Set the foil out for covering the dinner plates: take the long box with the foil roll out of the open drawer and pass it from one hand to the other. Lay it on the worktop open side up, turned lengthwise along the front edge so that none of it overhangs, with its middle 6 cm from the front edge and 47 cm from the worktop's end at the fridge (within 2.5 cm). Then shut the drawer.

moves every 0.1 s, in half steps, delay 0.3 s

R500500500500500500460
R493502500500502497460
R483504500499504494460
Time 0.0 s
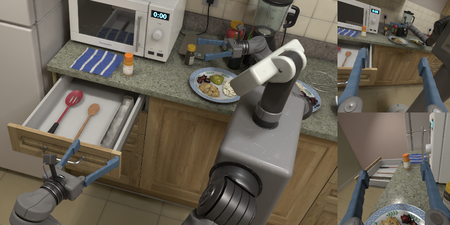C541 R561707593401507485485505599124e662726532 L475704432548507587587490453124e504742337

R461508496498510486500
R435514495496516478500
R411518493497524470468
R394522493496528465500
R385524491497532460500
R381524490495532459500e487420572
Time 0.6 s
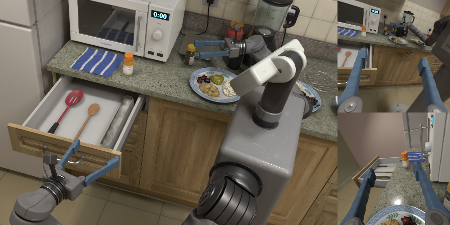C541 R556708593401513488489507599084e662725533 L475703432548507587587490453124e504742337

R379524489497534460500e465424586
R379522489497534460500e443418599
R381524490497534460500
R383526494497534460500
R385532498495534459500
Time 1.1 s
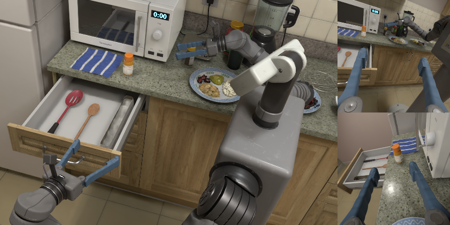C541 R534713591408538506511511599074e661713544 L475704432548507587587490453124e504742337

R387538502495534459500
R395540505497534460500
R402544506497532463500
R419540506498528469500
R439532505498520476500
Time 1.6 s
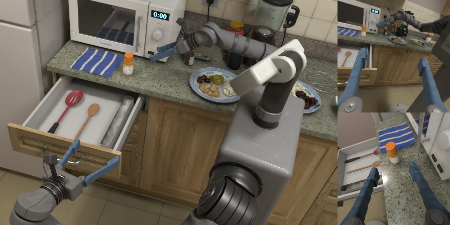C541 R511719590425562523535507594074e642691565 L475704432548507587587490453124e504742337

R464520506499514484500
R482512504
hold
hold
hold
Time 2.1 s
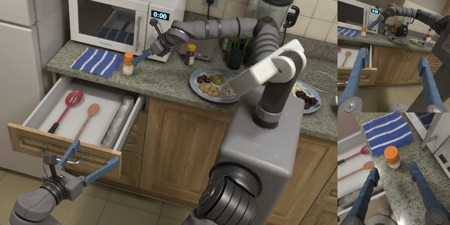C541 R496726592444576533551500586074e615665575 L475704432548507587587490453124e504742337

R500502500500500500494
R492510504
R483522510 L500502503500500500460
R470542518e457474501 L499506512497500500460
R458558524e437462499 L500514527495498504460
R452568529e422460495 L499530556488496506500
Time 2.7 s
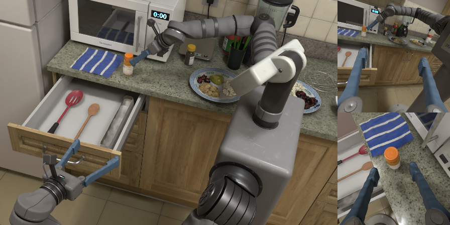C541 R495727592445577534552500585074e613664575 L475704432548507587588490453124e504742337

R451570531e416468493 L498546585483494510500
R456562527e421474493 L499558610477494511460
R465548521500498500470e434478492 L497566626473492513474
R479530512e457484494 L497570634472490514500
L498574636471490516500
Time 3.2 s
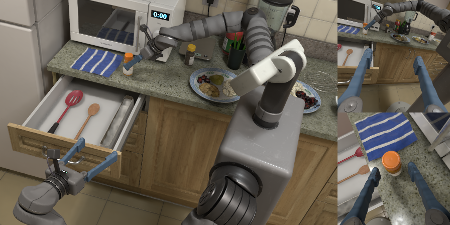C541 R487738596445577534552500585068e601658575 L475707439547512588588490454087e502742340

R496504502 L499574638471490516500
L499574638471490516500e464490590
L496574638471490516500e467488597
L496574638471490516500e469486604
R500500500 L496574638471490516500e473480609
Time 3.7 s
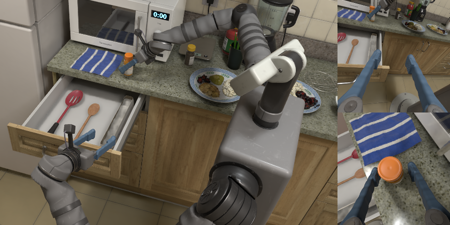C541 R483744599445577533552500586068e592655574 L475721465541532586591490460061e495742353

R500498500 L496574638471490516500e475476613
R502488501 L498576636471490516500e482474618
R505478506 L499580635471488516500
R515474521 L501584632471488516500
R526480536 L502588627470490518500
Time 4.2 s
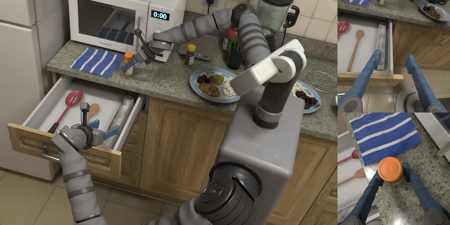C541 R483744599445577533552500586041e592655574 L474735492532551580594493467061e489739374

R532494545 L503588618471490516500
R530508544 L504584607472492514500
R519518531 L503570581479492512500e508464585
R512522518 L501552557486494509500e505472561
R507518507 L499532532
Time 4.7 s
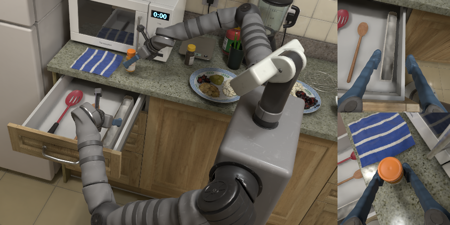C541 R486741603445577533552500586041e596654574 L475751517521569569596497474061e488732397

hold
L501506506499498502500
hold
hold
L500500500
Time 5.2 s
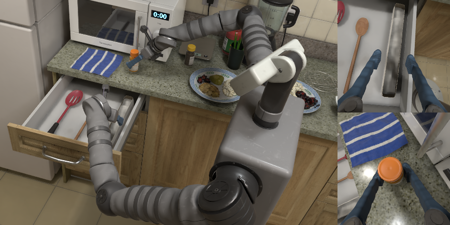C541 R488744608445577533551500586041e598656574 L475761529515576563597500477061e489727409

R500502500500500500521 L500502500
L500510503
L501520508
L502534514
L504546518
L505554521
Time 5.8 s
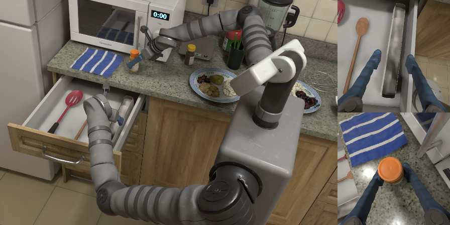C541 R488744607445577533551500586044e598656574 L475762529514577563597500478061e489727409

R500498500 L505556521
R502494497 L504556522
R509488494 L504556522
R518474488 L505558521
R529460484 L506556522e517500525
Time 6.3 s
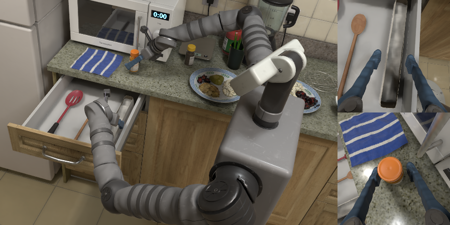C541 R488744607445577533551500586062e598656574 L476770532515577563597500477061e493729413

R539444477 L504550518e514496522
R548432468 L504538515500500500486
R548432451500492500500 L501526508
R541438433500484500500
R524456419498476499500
